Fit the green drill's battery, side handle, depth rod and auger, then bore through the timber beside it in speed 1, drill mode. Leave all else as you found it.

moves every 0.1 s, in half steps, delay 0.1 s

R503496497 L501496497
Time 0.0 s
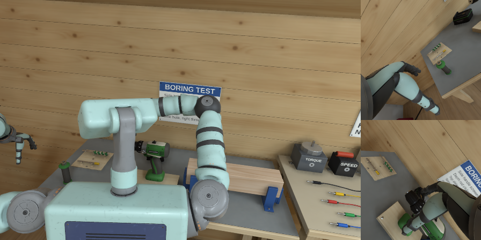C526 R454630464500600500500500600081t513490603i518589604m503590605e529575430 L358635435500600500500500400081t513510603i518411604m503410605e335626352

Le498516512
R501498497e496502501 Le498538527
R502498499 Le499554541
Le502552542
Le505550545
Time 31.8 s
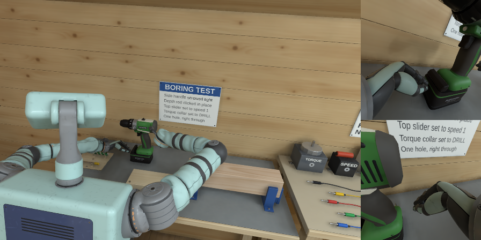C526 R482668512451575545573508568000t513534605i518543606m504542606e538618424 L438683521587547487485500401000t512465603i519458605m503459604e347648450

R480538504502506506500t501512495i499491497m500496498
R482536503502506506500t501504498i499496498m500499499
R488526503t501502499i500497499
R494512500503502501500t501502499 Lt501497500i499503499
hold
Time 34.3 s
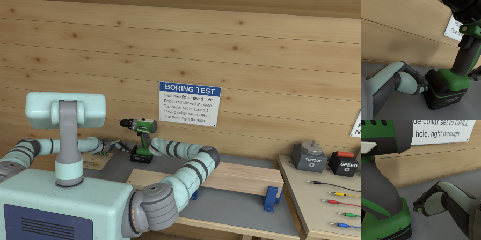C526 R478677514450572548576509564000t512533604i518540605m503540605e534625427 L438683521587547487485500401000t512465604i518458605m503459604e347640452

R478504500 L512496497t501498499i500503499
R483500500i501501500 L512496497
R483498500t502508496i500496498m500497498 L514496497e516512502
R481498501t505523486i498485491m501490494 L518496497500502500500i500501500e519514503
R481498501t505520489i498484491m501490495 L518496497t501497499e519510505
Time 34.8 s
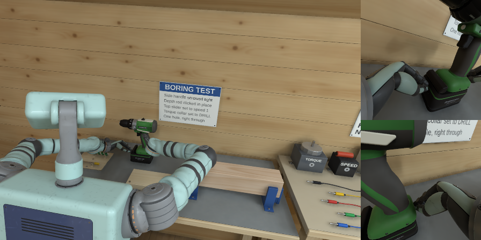C526 R474678514451572548576509564000t510537602i518539605m503542605e530626429 L440683521587547487485500401000t512466604i518461604m503459604e350641453

R480500499t504514493i498487493m501492496 L522496496t501496499e519508505
R476502499t503508497i499489495m501494498 L526496494e524508506
R474502500t503504500i500492497m500495499 L529496493t502495498i501495501e524508506
Rt502500501i501494498m500496499 L529496493t502495498i501494502e522506506
Ri500493497 Le522504506
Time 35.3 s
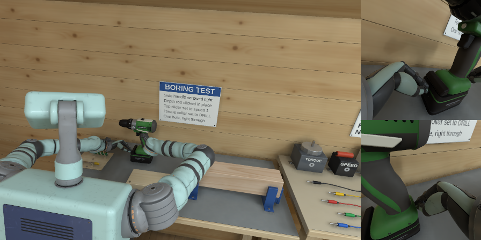C526 R473677514451572549577509563000t511541601i518543606m503543606e529626430 L441683522587547487485500401000t509469604i517467601m503459604e351642453

L528496489i502491504
Ri498490497 Lt504486496i501495503m501503499
R482502498 L523496489500500500500t507469485i500506497m501509496
R497502499501494502500 L509496486500496500500t511457470i499514489m501514491
R514500499501490502500t502497502 L489496483500494500500t512458469i499515488m501515490
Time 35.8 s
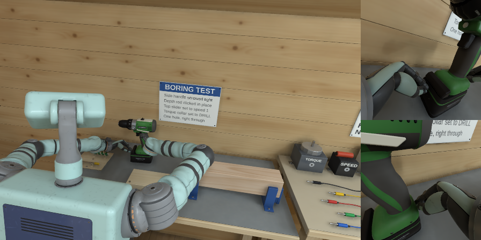C526 R473677515451572549577509563000t511543601i518545606m502543606e530626429 L441683522587547487485501401000t508464603i516470600m504459605e350641453

R531494496500492500500t502496502i500494498m501499498 L467490487500494500500t511464472i499516488m501517489
R542482496500494500500t502496502i500500499m501502499 L447482495i499513490
R541466494501492502500t502489502i500509500m500510500 L434470501500498500500t510466473
R538456492503488503500t501494502i500504500m500504500 L429458505501498502500i498514489
R533448491506484504500t501490501i500507500m500507500 L435438504500500506500
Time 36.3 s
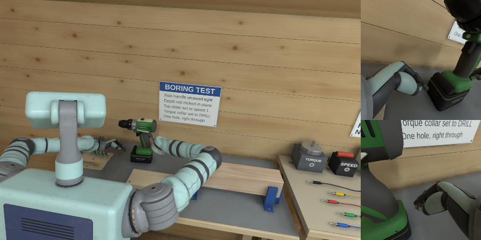C526 R481673514446571545571510569000t512534604i518546605m503547605e539623423 L428678521588547491489501401000t509459601i516472598m503457606e338636449

R529446493506482504500t500497500i500503500m500502500 L445418503500500511500
R527446493507478506500t500492500i500507500m500507500 L455404501501500513500t509470479i499511492m502516491
R526448494505478507500t500498500i500502500m500502500 L466394501501500514500t507476487i500506495m501513493
R522450496505478507500t500493500i500506500m500507500 L482388498502500521500t505483492i501502497m501510495
R517450495507478506500t500498500i500502500m500502500 L497386497503500525500t504489496i501499499m500508496
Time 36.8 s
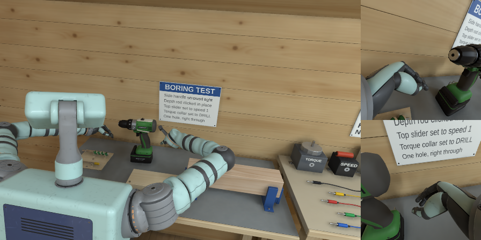C526 R489659513435566537556509582014t512526604i518553605m503553605e547617415 L415655522582557492490500401000t509459601i516470599m504456606e333610445

R511450496507478506500t500493500i500507500m500507500e505474491 L511384496504500526500t502496500i503495502m499505498
R506452498507478506500t501498500i500502500m500502500 L526386494502500527500t502504503i503491505m501502499e542416496
R499452503507478506500t501493500i500507500m500507500 L543404494503500525500i504491505
R493456505507480506500t500498500i500502500m500502500 L561426491503500518500m501503499
R489458504507480506500t500493500i500506500m500506500 L582456489502500510500
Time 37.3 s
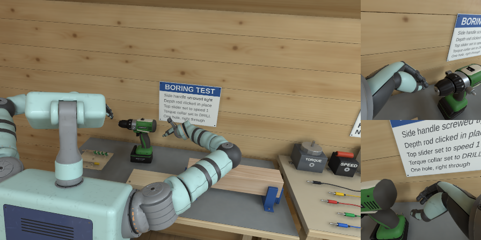C526 R490646513425560527537506593028t513519604i518560605m503560605e548611413 L421627521566575494490501401000t509460604i519463602m502455607e344588444

R484460504507478506500t500498500i500502500m500501500 L596482488m501502499
R480460504507478506500t500493500i500507500m500506500 L590494488501500502500t500502501
R480462504507480506500t500498500i500502500m500502500 L571498489
R478464504507482506500t500493500i500506500m500507500 L546498490
R475470503504484505500t500498500i500501500m500502500 L521498494
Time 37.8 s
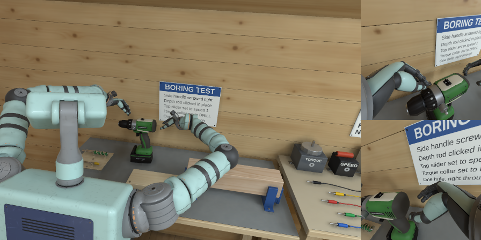C526 R486636515417555515519502598040t513513604i518566605m503566605e545616417 L444624519563577494490501401000t510461604i520461603m502455607e359583448

R469484504503488503500t500493500i500506500m500506500 L507498495t500504501i501497501m500502499
R469496504503492501500t500489500i500510500m500510500
R477502501t500485500i500515500m500515500
R485504500t500483499i500516499m500517500 Li500499500
Ri500512498 Lt500492497i498505498m501504498
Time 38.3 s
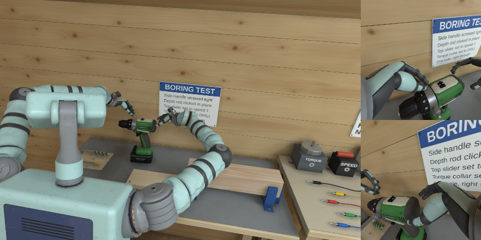C526 R479634516415553509510500599069t512499605i518581606m503580606e542618420 L445624519563577494490501401000t510464605i521459604m502456607e360583448

R499498496 Lt502478490i497513495m501509496
Lt503473485i497516492m501511494
Lt502484493i500510495m501507496
Lt503497499i504502499m502503498
Lt504499500i505500500m502503499
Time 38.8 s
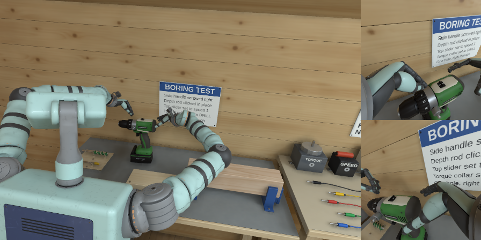C526 R479634516415553509511500599081t512490603i518586605m503589606e542618420 L446624519563577494490501401000t507459603i515463603m501456606e360583448

Ri500503499 L499498498t503502501i505498501m501502500
R497496497 L502498499t501503501
hold
L501498497t500502501i500498501
hold
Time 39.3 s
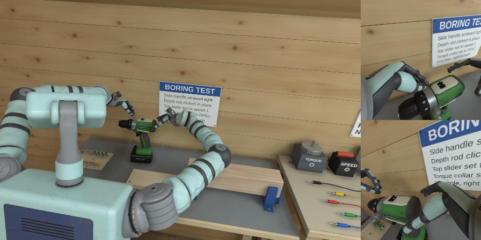C526 R479634516415553509511500599081t512490603i518588605m503589606e542618420 L446624519563577494490501401000t510462604i520460604m501456607e361583448

Lt501502500m501501499
hold
hold
Lt501500500i500501500
Lt500498500m500502499
Li499502499
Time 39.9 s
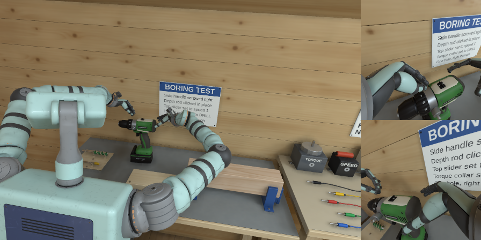C526 R479634516415553509511500599081t512490603i518588605m503589606e542618420 L446624519563577494490501401000t510463604i520460605m502457606e361583448

Lt500499500i499501499
Lt501501500
Lt501500500
Lm501502499
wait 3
R486504497500498500500t500501500i500499500m501499499 L505502496500498500500
R472512500500496500500t500503501i500498501m501498500 L512506493499496498500e520496503
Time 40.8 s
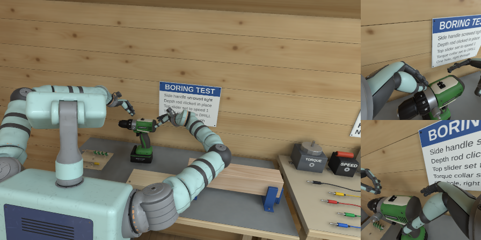C526 R478634516415553509510500599081t512490603i518588605m503589606e541618421 L446625519563577494490501401000t510463604i519460604m502457606e361583448

R467516503500496500500m500497500 L514508492499496498500e524492501
R467516503502496499500t500504501i500499500m500497500 L515508494500496500500e523498504
R466514501502496499500t500507501m500499500 L517508493500496500500e523500504
R470512499500496500500t500516503i499492502m500496501 L515508494500496500500t501499500
R478508500t500503500i500498500m500498500 L510502494
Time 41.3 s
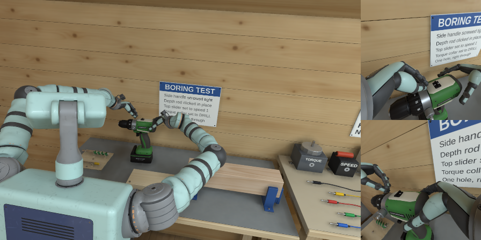C526 R470639517415553506507500600077t513495605i518584606m504586605e538621424 L450627518564577496493500400000t510463604i519460604m502457606e366580447

R488502498t500509501i500493501m500495500 L504500494500498500500
R492498497t500496499i500503499m500500499
Rt500493499i500504499
Rt500491498m500502500 L499498498
hold
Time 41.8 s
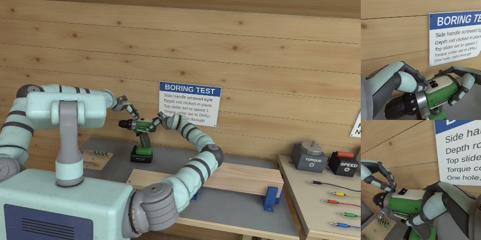C526 R467640517415553505506500600070t513500606i518582606m504583605e536622425 L452628518564577497495500400000t510463605i519460604m502457606e368579447

Lm501502499
Rt500499500
Rt500505500i500496500m500495500
Rt500506500
Ri500496500m500495500
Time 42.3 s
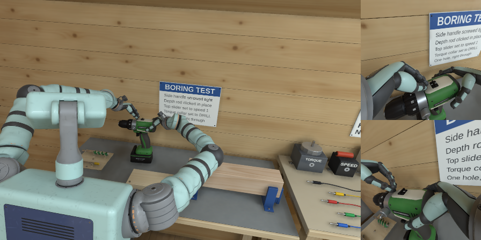C526 R467640517415553505506500600069t513499604i518580606m504580605e536621425 L452628518564577497495500400000t510463605i519460604m503457606e368579447

Rt500505500i500496500m500495500
Rt500506500i500496500m500495500
Rt500506500i500496500m500495500
Rt500506500i500496500m500495500
Rt500501500i500496500m499500500
Rt501515499i500492500m500495499
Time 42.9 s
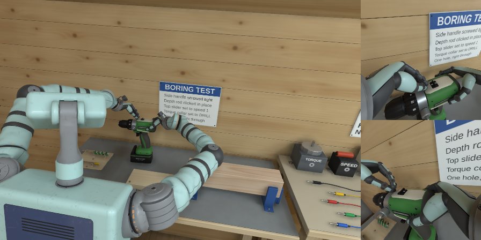C526 R467641517415553505505500600054t512508604i518574605m503574605e536622425 L452628518564577497495500400000t510463605i519460604m503457606e368579447

Rt502535493i500479498m500488498
Rt505550483i499468494m501482497 Lm500502499
Rt505549482i499467493m501482496
Rt505550480i499465492m501479496
hold
Li500501500
hold
hold
Lt501500500
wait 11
R499500498 L505500496
R499504498t504546483i500467493m500481496 L511502496
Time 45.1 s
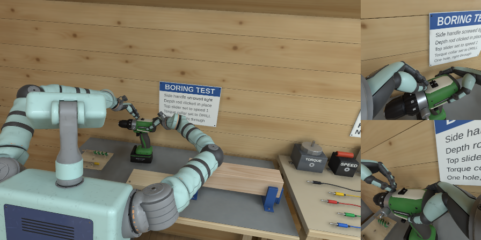C526 R467641517415553505505500600053t513509605i517574605m504574605e536622425 L452628518564577497495500400000t510463605i519460604m503457606e368579447

Rt504543485i500470494m500482496 L516504496t501499500
Rt503541487i499471495m500483497 L520506496m500502500
Rt503540488i498472496 L526506496
Rt503539488m501484497 L530506494
Rt502538489i499473496 L524504495m500499501
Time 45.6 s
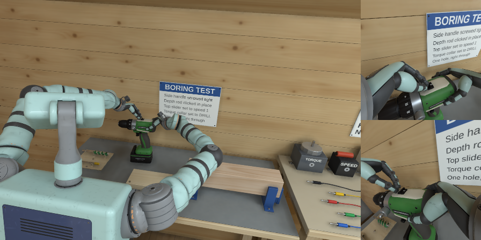C526 R467641517415553505505499600053t513509605i518574605m503574605e536622425 L456628518564577497495500400000t511464605i519460604m503460605e372580448

Ri499473496 L522504496t501493497i499504499m500501500
L525504497t502486494i498508497m501503498
R501502497t501537490i499474496 L523506497t503484493i498509496m501504498
Rm500485497 L518506497t501502501i499497501m500499501
Rt501536490 L514504497t501498499i497499500m500501500
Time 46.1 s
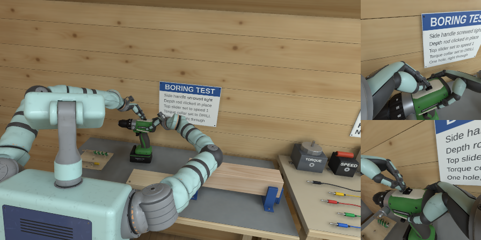C526 R467641517415553505506499600053t513508605i518574605m504574605e536622425 L460628518564577497495500400000t512461604i521463604m504459605e375580448

Li497498501
Lt503482491i496511494m501506496
Lt505475486i497517491m501508495
Lt505473484i496518490m501509495
L509504496t505473483i496517490m500510495
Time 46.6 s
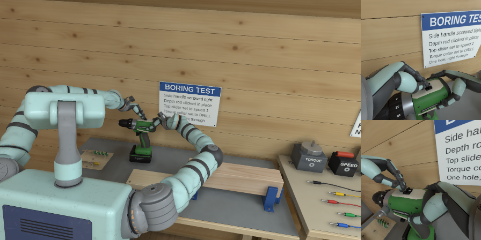C526 R467641517415553505506499600053t513508604i518574605m504574605e536622425 L460628518564577497495500400000t511458602i518463604m504459604e375580448

Li497517490
L505504496t506475485i497516491
L490494497t506474484i497517490
L471484498501502497500t505477486i498515491m500509496
L445484498510502492500t504485491i498509494m500505497
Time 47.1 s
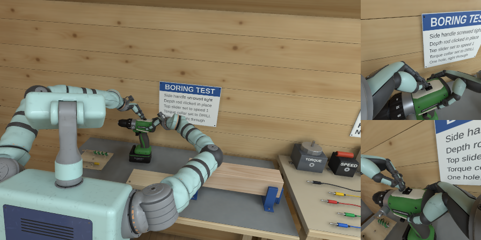C526 R466641517415552505505499600053t514508604i519574605m504574605e536622425 L457627518565576497494500400000t511458602i518463604m505459604e372580448

L429494494518502486500t502496498i499501499m499502499e445474477
L434506485517504484500t501511502i500489502m499493501e481452464
L438508486517506483500t501519502i501483502m500487500e512446461
L440506490519504484500t502521503i501482502m500485501e489476478
L441510491526500483500t502510503i500493502m500497501e449514501
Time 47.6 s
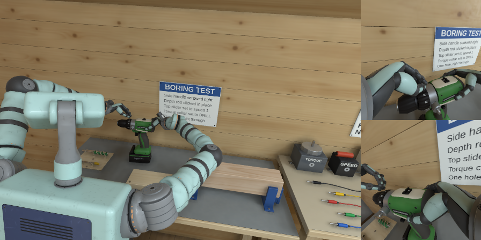C526 R466641517415553505505499600053t514508604i519574605m504574605e536622425 L439627516575565507492519402011t512472604i519449605m504448605e365569439

L438516490534502482500t501503500i499498500m500499500e433534510
L449514490539502484500t500504500i499496500m500496500e437544514
L469514487543502489500t500508500i500492500m500492500e448552521
L488514485545504493500t500504500i500497500m500497500e456558524
L499514486545504495500t500503500i500497500m500497500e464566527
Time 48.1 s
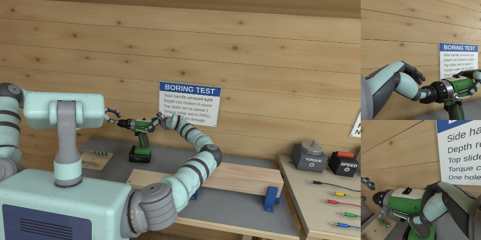C526 R466641517415553505505499600053t514508604i519574605m504574605e536622425 L427631514583549527495554416025t512479605i518442606m504442605e349580442

L503514486546502497500t500504500i500497500m500497500e467570526
L506512487546500497500t500505500i500494500m500494500e474576527
L508512488548502496500i500496500m500496500e478580526
Re497506503 L508514488548502496500t500504500i500496500m500496500e488578524
Rt499536490i498475496 L506514489542500498500t500504500i500497500m500497500
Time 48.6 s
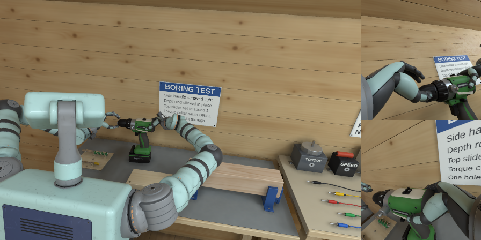C526 R466641517415553505505499600053t515508604i519574605m504574605e536622425 L428635512584530544497585447035t512484605i518437606m504436605e342599448

L507508491534500499500t500504500i500496500m500496500
L507508491523502499500t500504500i500496500
L507504495514502499500t500509500i500492500m500492500
Lt501513500i500488500m500488500
Lt501517500i500484500m500484500
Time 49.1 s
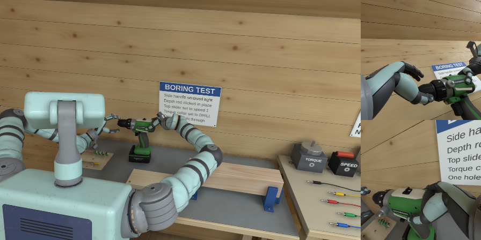C526 R466641517415553505505499600053t514508604i518574605m504574605e536622425 L428637511585520549498594465055t512494605i518427606m503427606e343606451

Lm500488500
L503498497i500494499
Lt500501500m500499500
L512498504t500496501
L529502514501500502500t500484502i500506501m500505500
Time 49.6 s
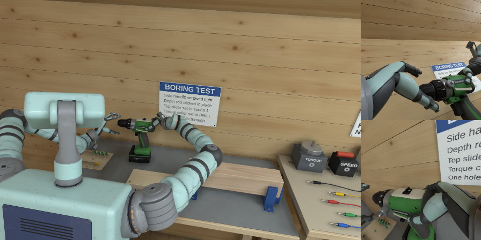C526 R466641517415553505505499600053t514508604i518574605m504574605e536622425 L429637511585520549498594465076t513506605i518418606m503416606e344606451

L538506519t500497500i500500499m500503500
L539506521501500502500i500498499
L536504520t500500499i500501498m500504500
L533502517501500502500t500499499i500502498
L523502510i500503498m500504499
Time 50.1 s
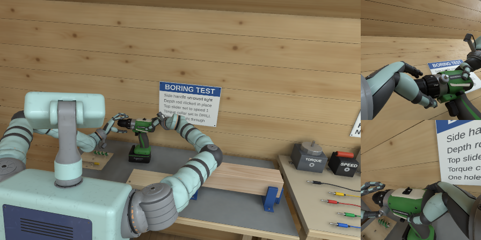C526 R466641517415553505505499600053t514508604i518574605m504574605e536622425 L438639517585520549497594466065t513499605i518423607m503421606e351609455

Rt498537490 Lt500498500i500499499m500505500
L504496499m500501500
Lt500490500i500506500m500503500
Lt500499500i500502500m500503500
Lt500498500i500504500m500505500
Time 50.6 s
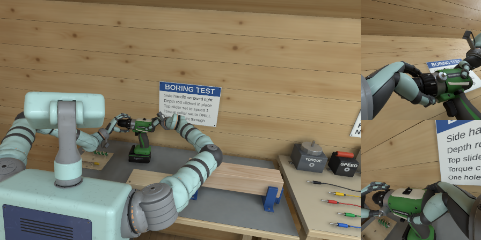C526 R466641517415553505505499600053t514508604i518574605m504574605e536622425 L440639518585521549496594466054t513494605i518427606m504426605e354610456

Lt500503500i500499500m500505500
Lm500505500
Lt500500499i500501500m500501500
Lt500485499i500510500m500505499
Lt501472496i500518498m500509498
Lt502467493i499522497m500512497
hold
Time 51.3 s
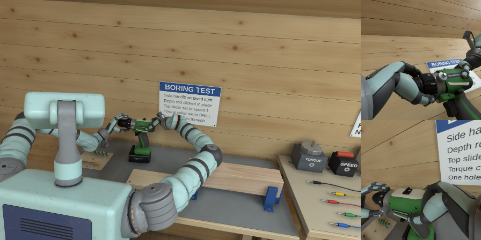C526 R466641517415553505505499600053t514508604i518574605m504574605e536622425 L440639518585521549496594466048t513491605i518429605m503431605e354610456

Lt502466491i499524495m501515497
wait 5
L508500499
hold
hold
hold
